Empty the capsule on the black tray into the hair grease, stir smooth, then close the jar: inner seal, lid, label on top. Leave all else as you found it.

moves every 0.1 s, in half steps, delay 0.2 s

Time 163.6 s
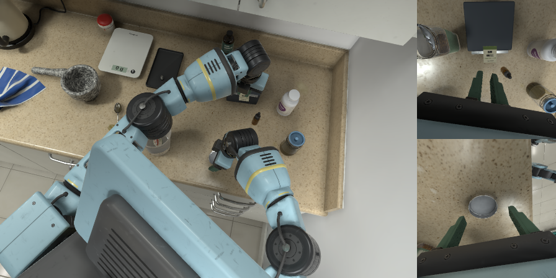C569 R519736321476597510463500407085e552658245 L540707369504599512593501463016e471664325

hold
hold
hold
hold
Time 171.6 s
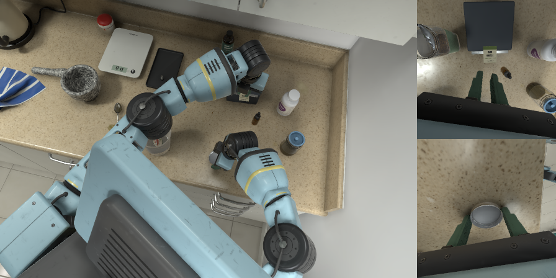C569 R520742322476597510463500407061e552662246 L540707369504599512593501463016e471664325

hold
hold
hold
hold
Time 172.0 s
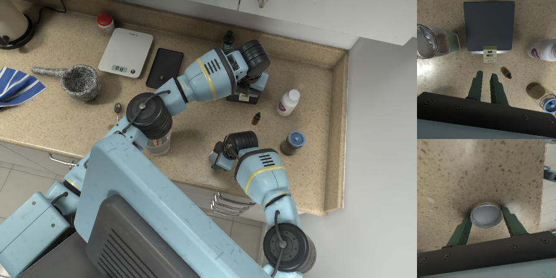C569 R520742322476597510463500407061e552662246 L540707369504599512593501463016e471664325

R500478500 L494494497494494497540
R500454503501500501500 L490486495489488491540
R498436507504506510500 L483478494482484484540
R497434511506514522500 L481476491477480481540
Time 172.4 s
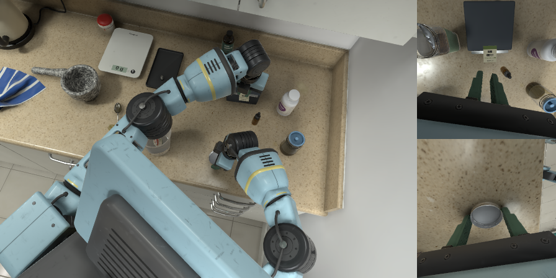C569 R520739322476597510463500407061e553660245 L539706368506599509594498466026e469664327

R499434523510522534500 L478474491474476480540
R499440528514528544500 L479472489474476480500
R500446530516530550500 L479470489474476480500
R499450531516532550500 L479470489474476480500
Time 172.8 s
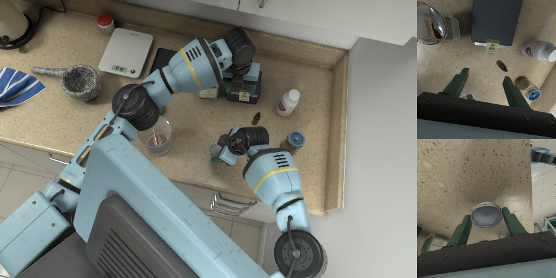C569 R520724326457587522449497414061e560659240 L535700366521597493596478485088e457666334

R499452531516532550500 L479470489473478482500
R500452530516530550500 L479470492471478483500
R504450531515528552500 L479468492471478483500
R504448531513526553500 L478470491470480484500
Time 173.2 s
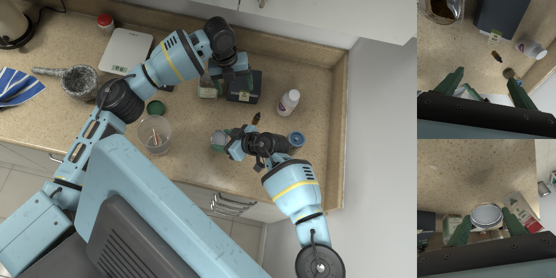C569 R519713333436563544434484427061e570666234 L530693364537591479593464508087e447669338

R503448530513524553500 L478468491470480484500e458510514
R504448529513520556500 L478468491468482486500
R506446527513514559500 L478466491467482487500
R507448526511508560500 L478468491465484489500
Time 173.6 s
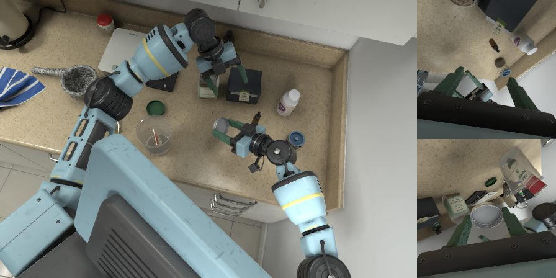C569 R520702339427530561432463436061e574679230 L526686362551579467585458531087e438672341

R506448524510504558500 L478468491465484489500
R506448524510502558500 L476468492465486489500
R507448523511502560500 L476468492465486489500
R510450523510502561500 L478468493464486490500
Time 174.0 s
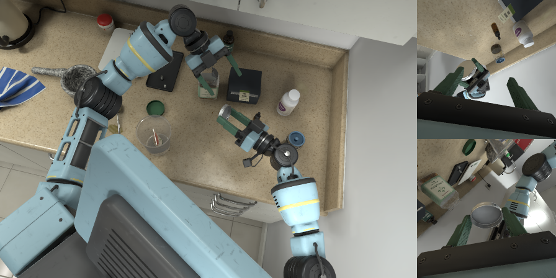C569 R522690345425492565450442436061e568694232 L521679360562564455577462552087e430676342

R512450522510502561500 L478466493464486490500
R510452520512502557500 L479468492466486490500
R508462517511502547500 L483478496476490492500e467512500
R506474513507500534500 L490486498485494495500
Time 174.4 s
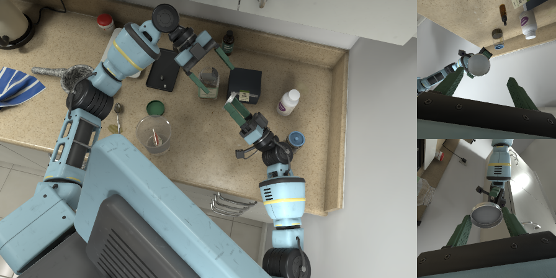C569 R524680350437456564478431431061e557704237 L516672359572547448567473569087e423680343

R505486506502500517500
hold
hold
R497500500500500500500
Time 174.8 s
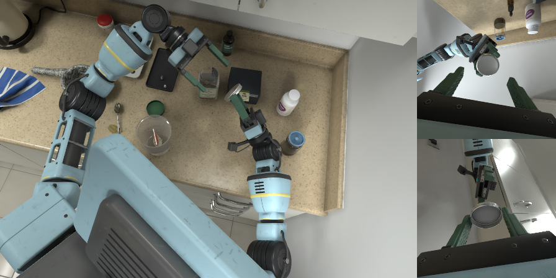C569 R525676351445445563489430429061e552706239 L515670358574542447565476572087e420681343

hold
hold
hold
hold
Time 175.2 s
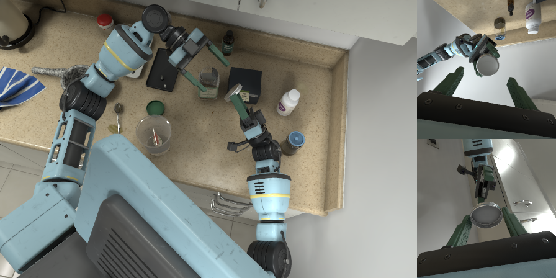C569 R525676351445445563489430429061e551707239 L515671358574542447565476572087e421681343

hold
hold
hold
hold
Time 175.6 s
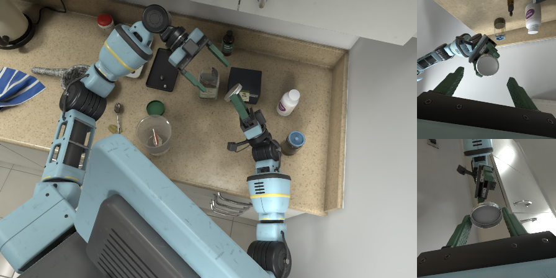C569 R525676351445445563489430429061e552707239 L515671358574542447565476572087e421681343

hold
hold
hold
hold
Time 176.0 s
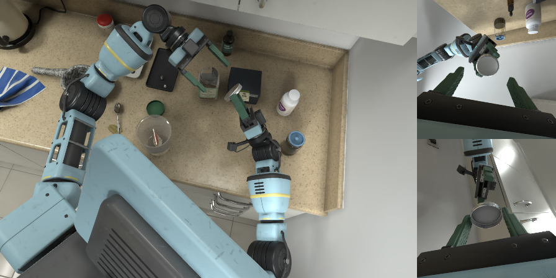C569 R525676351445445563489430429061e552707239 L515671358574542447565476572087e421681343

hold
hold
hold
hold
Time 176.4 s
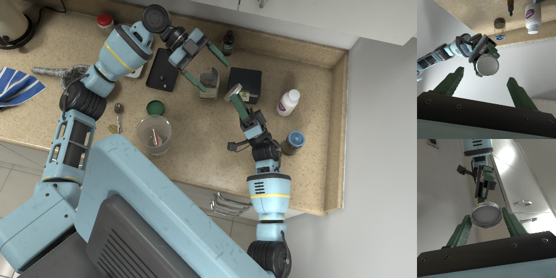C569 R525676351445445563489430429061e552707239 L515671358574542447565476572087e421681343

hold
hold
hold
hold
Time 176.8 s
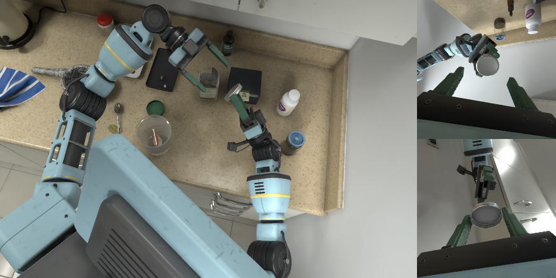C569 R525676351445445563489430429061e552707239 L515671358574542447565476572087e421681343

hold
hold
hold
hold
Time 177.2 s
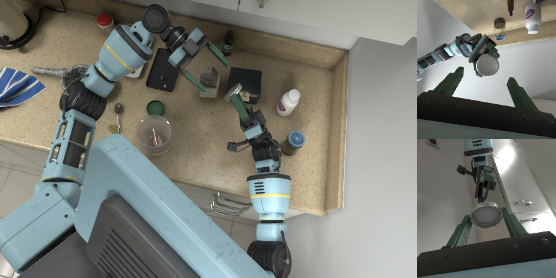C569 R525676351445445563489430429061e552707239 L515671358574542447565476572087e421681343

hold
hold
hold
hold
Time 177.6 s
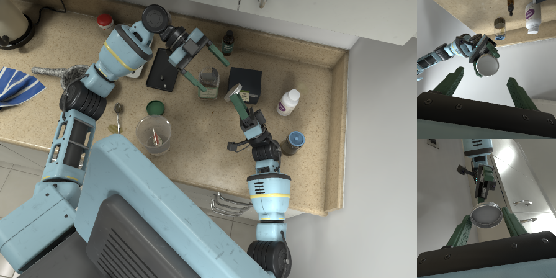C569 R525676351445445563489430429061e552707239 L515671358574542447565476572087e421681343

hold
hold
hold
hold
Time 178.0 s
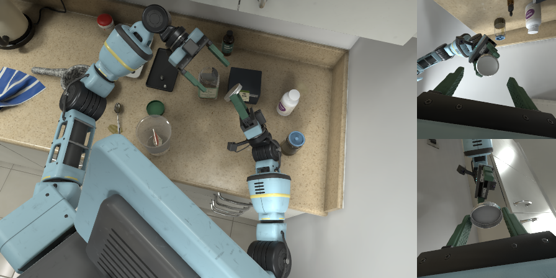C569 R525676351445445563489430429061e552707239 L515671358574542447565476572087e421681343

hold
hold
hold
hold
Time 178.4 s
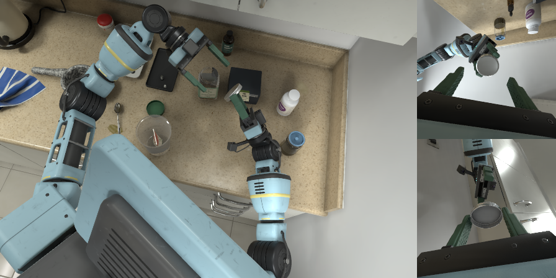C569 R525676351445445563489430429061e552707239 L515671358574542447565476572087e421681343

hold
hold
hold
hold
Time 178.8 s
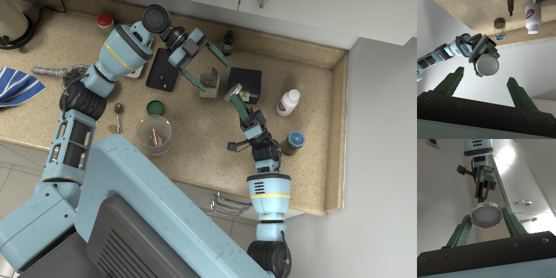C569 R525676351445445563489430429061e552707239 L515671358574542447565476572087e421681343

hold
hold
hold
hold
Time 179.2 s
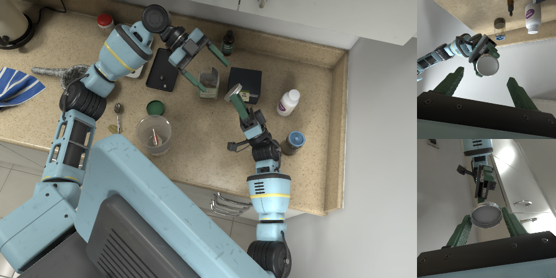C569 R525676351445445563489430429061e552707239 L515671358574542447565476572087e421681343

hold
hold
hold
L513506491
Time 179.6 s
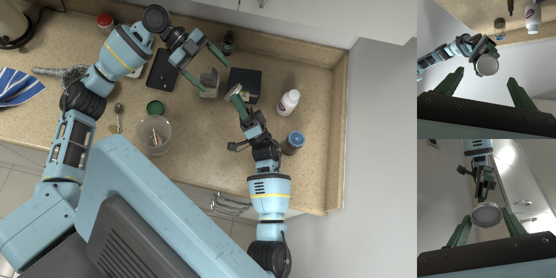C569 R525676351445445563489430429061e552707239 L515671358574542447565476572087e421681343

L529514481
L542522475
L548524470
L542522472
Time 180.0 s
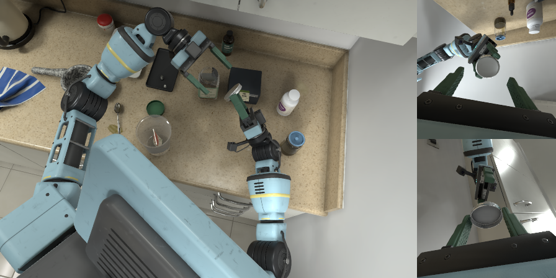C569 R525676351445445563489430429061e552707239 L520673355574542447565476572087e423683343

L531516480
R500500500 L519510488
L510506493
L504504496
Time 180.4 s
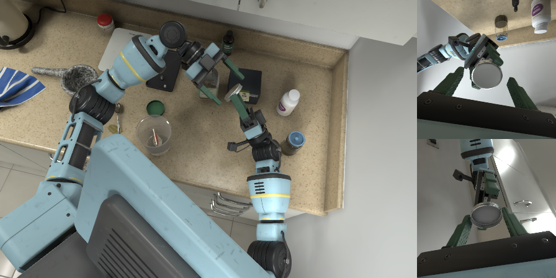C569 R525676351445445563489430429061e552707239 L527677351574542447565476572087e427685342

hold
hold
L500500500500500500460
L500500500500500500460
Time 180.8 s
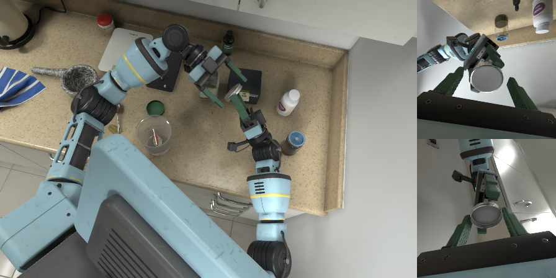C569 R525676351445445563489430429061e552707239 L528677350574542447565476572087e427686342

L500500500500500500460
L500500500500500500460
L500500500500500500490
L500500500500500500490
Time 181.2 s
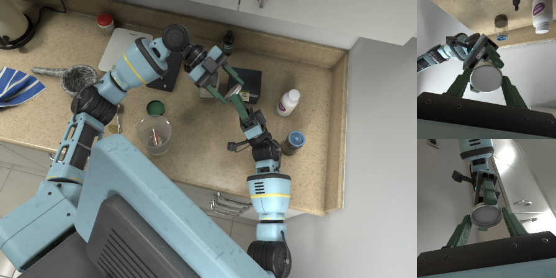C569 R525676351445445563489430429061e551707239 L528677350574542447565476572061e427686342

L499500499500500500490
hold
hold
L500500500
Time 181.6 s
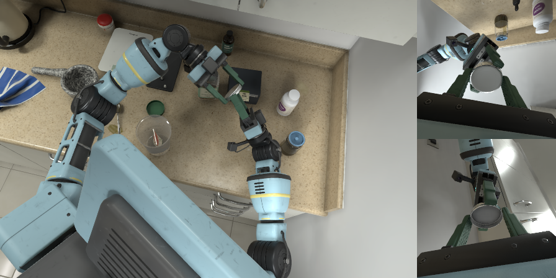C569 R525676351445445563489430429061e552707239 L528677350574542448565476572061e427686342

hold
hold
hold
hold
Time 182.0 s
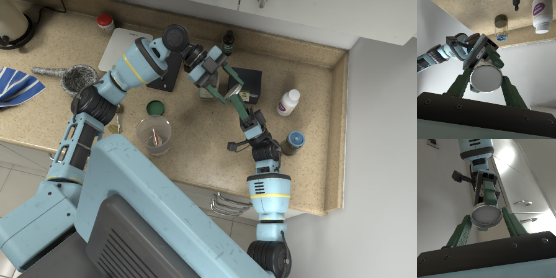C569 R525676351445445563489430429061e552707239 L528677350574542447565476572061e427686342

hold
hold
hold
hold
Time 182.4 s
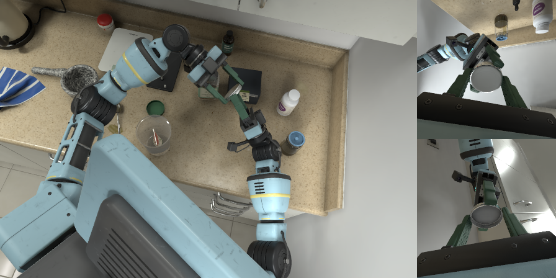C569 R525676351445445563489430429061e552706239 L528677350574542447565476572061e427686342

hold
hold
R501500501500500500524
hold
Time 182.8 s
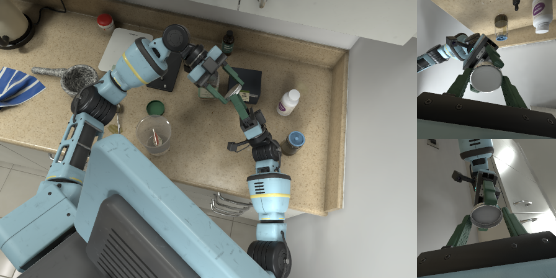C569 R525676351445445563489430429061e552707239 L528677350574542447565476572061e427686342

hold
hold
R503502497 L496496504
R512506489 L485492511
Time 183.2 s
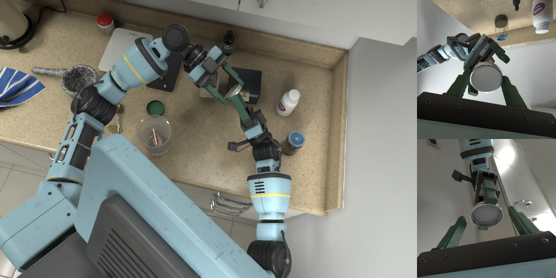C569 R525676352445445563489430429085e551706240 L528677350574542447565476572061e427686342

R521514481 L480490513496496504500
R530520473497500503500 L484494512488488516500e484482504
R530528465492500510515 L495502507482478527500e487476504
R523538452484500518500 L509510498477472534500e494478503
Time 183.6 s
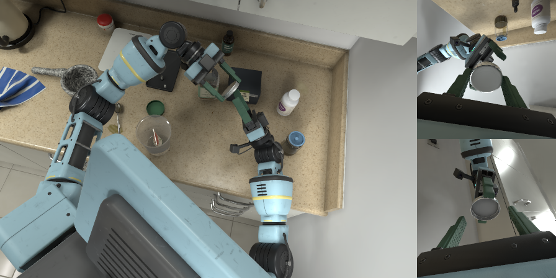C569 R529678348446445564489429430085e555709236 L525676352574543449563482576061e424684342

R514542444476498524500 L516516491473470538500
R508546441473498530500 L517520489473468541500
R501544442473498530500 L519518488473468541500
R500544443472498528500 L519520488471468540500
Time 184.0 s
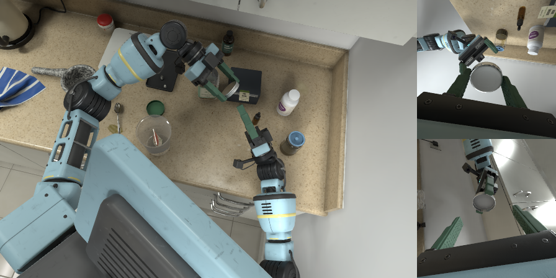C569 R533687337455447572503418442100e562722220 L527679351571555456545513588061e425679343

R500544443472498528500 L519520488473468538500
R501546442473498530500 L517520489474466540500
R500546443472498531500 L518520487473464538500
R500546443470498530500 L518518487476462536500e521476497
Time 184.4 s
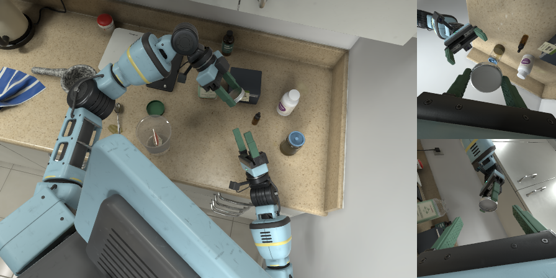C569 R532696326464454581520411459100e564732203 L531683349564565460519537591061e430675343

R500546443472498528500 L518520487477460534500e523472498
R500546443473498530500 L516518488480458534500
R504546448473500530500 L515522487480456534500
R512536457475502531500 L516516485483456532500
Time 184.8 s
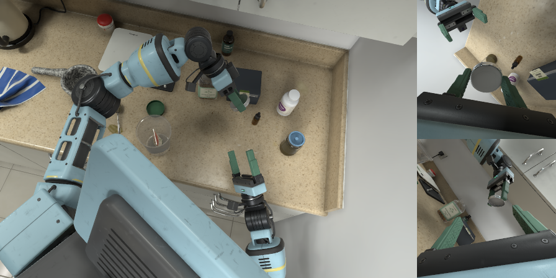C569 R532706313472465590541411478100e562739187 L534687346556575465480553583061e434670342

R523530468476502533500 L515520487483454532500
R535524482479506536500 L515518487483454532500
R547516495481508536500 L515518487484454530500
R554508505484510536500 L513518485487452531500
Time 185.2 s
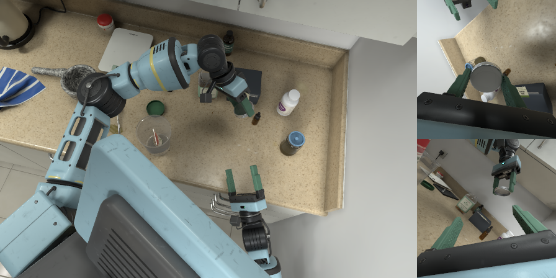C569 R536713305481477595561421494100e558743177 L538691343548584473442553562061e440667340

R560502513484512536500 L513518485487452531500
R563502516484514536500e475512517 L513518485487450528500
R566502516484514536500e472512523 L513518485489448526500
R564502514486514538500e462518532 L512518484493448525500
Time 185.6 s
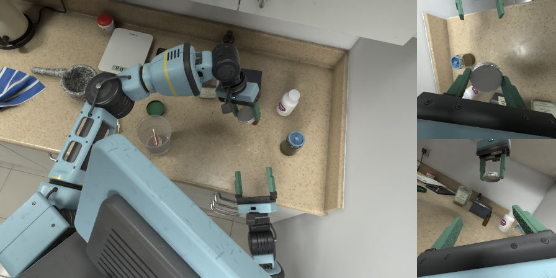C569 R550715306495487599582443497100e553746178 L541695340535592480412539526061e447663338

R563504516486514538500e456520540 L512518484495448524500e530482486
R564502514484514536500e450516552 L511516482498446521500e529480484
R564500514484514536500e443510563 L511516482499446520500e530484483
R562504514484514536500e452504566 L511518482499446520500e533488480
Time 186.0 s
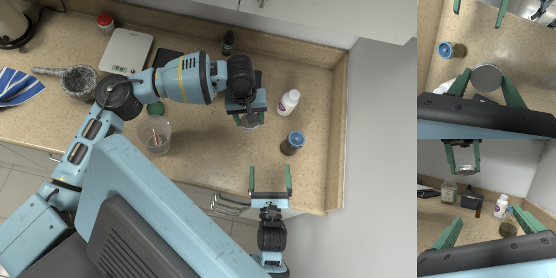C569 R562716309506497600593464494100e545749187 L543698336526596487403525493061e454659335

R562506517486514535500e459496570 L511518485499446520500e538488479
R561508523486512535500e460486580 L511516482500446521500
R551514532489510529500e468480578 L509516481500444521500
R535520544492508518500 L509516481502444520500
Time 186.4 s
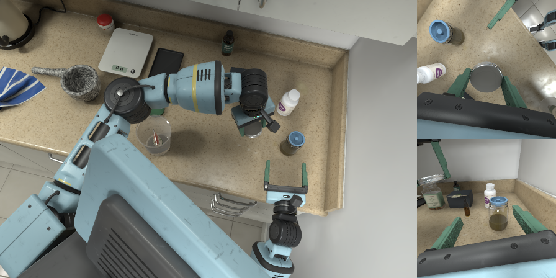C569 R575716313514511598599489487100e535748202 L545702333515599496412511454061e462657330

R521524543 L508514485502454517500
R510514532499502501500 L506508489501470513500
R504508516 L503506494500484506500
L502502496
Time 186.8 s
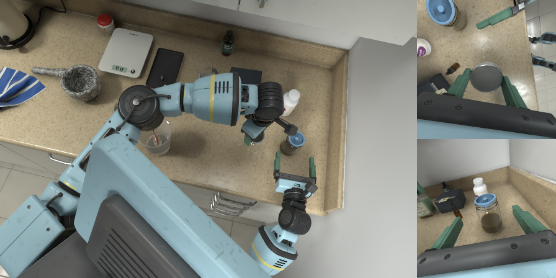C569 R582721321516518597599500483100e534745211 L547705329502600500433502425061e470656324

R499502501 L500500500500498500500
hold
hold
hold
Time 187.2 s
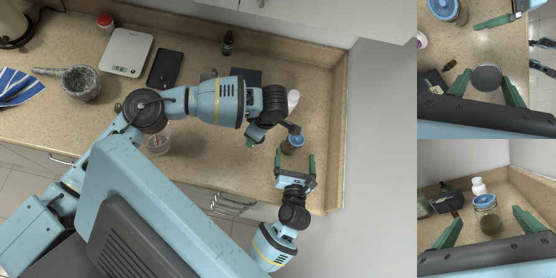C569 R582721323517518597599500483100e534744211 L547705329500600500437500422061e470657324

hold
hold
hold
hold
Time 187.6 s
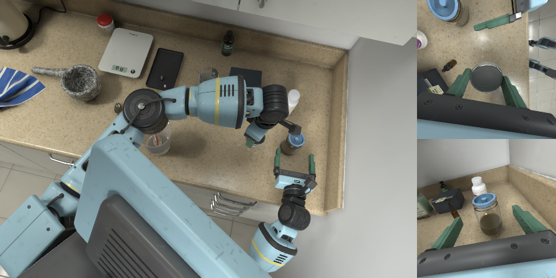C569 R582721323517518597599500483100e534744211 L547705328500600500437500422061e470657324

hold
hold
hold
hold
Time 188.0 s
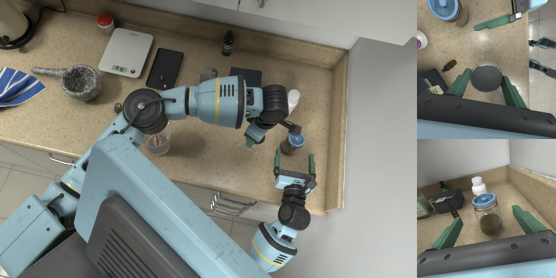C569 R582721323517518597599500483100e534744211 L548705328500600500437500422061e470657324

hold
hold
hold
hold
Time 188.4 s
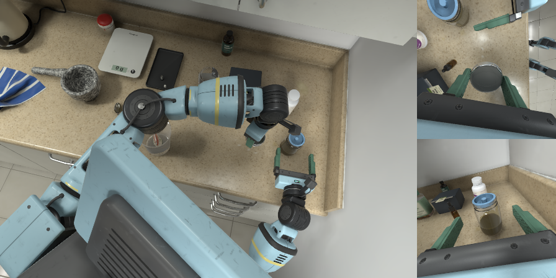C569 R582721323517518597599500483100e534744211 L548705329500600500437500422061e470657324

hold
hold
hold
hold
